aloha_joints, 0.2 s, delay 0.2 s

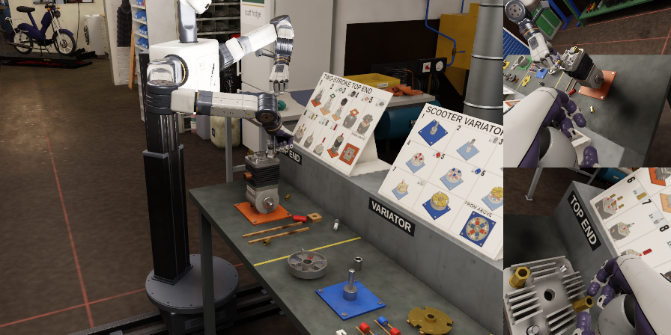R joints 88 58 -95 87 124 -67 -70, 542 -268 213, 1 0 -100, 2 100 0, 11, tips 17 28 106, 18 65 108, 6 44 74, -10 40 66, -21 39 60. L joints 123 54 -114 129 114 -44 -11, 390 92 323, 0 1 -100, -21 98 1, 15, tips 17 -26 106, 17 -68 107, 7 -43 74, -10 -40 66, -22 -40 59. Torso joints 803. Base. Camera 1137 -1717 787, -40 84 -36, 91 42 -1
[2.145, 0.935, -1.997, 2.250, 1.983, -0.775, -0.198, 0.15, 0.017, -0.026, 0.106, 0.017, -0.068, 0.107, 0.007, -0.043, 0.074, -0.010, -0.040, 0.066, -0.022, -0.040, 0.059, 1.543, 1.021, -1.665, 1.514, 2.161, -1.165, -1.217, 0.12, 0.017, 0.028, 0.106, 0.018, 0.065, 0.108, 0.006, 0.044, 0.074, -0.010, 0.040, 0.066, -0.021, 0.039, 0.060, 0.803, 0.000, 0.000, 0.000]

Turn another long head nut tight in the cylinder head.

[2.145, 0.934, -1.997, 2.249, 1.983, -0.774, -0.198, 0.15, 0.017, -0.026, 0.106, 0.017, -0.068, 0.107, 0.006, -0.043, 0.074, -0.010, -0.040, 0.066, -0.021, -0.040, 0.059, 1.542, 0.719, -1.669, 1.166, 2.170, -1.761, -2.041, 0.12, 0.017, 0.028, 0.106, 0.018, 0.065, 0.108, 0.006, 0.044, 0.073, -0.010, 0.041, 0.066, -0.021, 0.039, 0.059, 0.804, 0.000, 0.000, 0.000]
